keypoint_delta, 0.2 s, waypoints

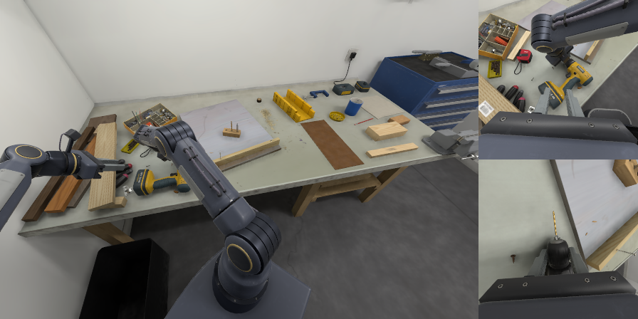R -271 673 587, 51 85 14, 84 -52 11, 43. L -433 489 403, 39 73 57, 83 0 -56, 30. Camera 708, 0 75 66, 100 0 0

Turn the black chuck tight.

R562482508384505484383567484 L500500499
